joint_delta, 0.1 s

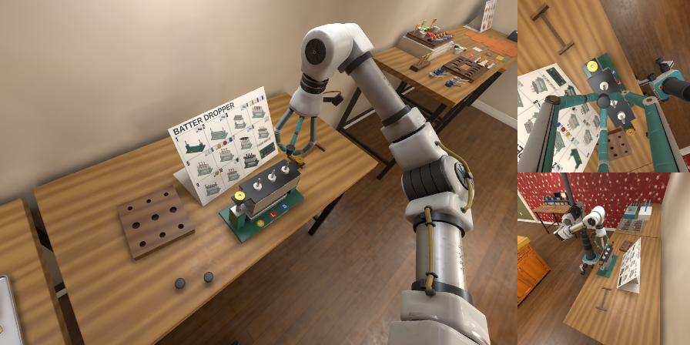R joints 99 76 -72 73 -96 114 63, 479 -562 1142, 0 0 -100, -39 92 0, 21, tips 0 -17 198, 14 9 198, -15 8 198. Torso joints 379. Base. Camera 266 -92 1627, 34 -53 -78, -73 -67 13

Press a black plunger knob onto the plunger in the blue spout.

R487511497514503484498485t500514496i479488492m521488491 B500500500
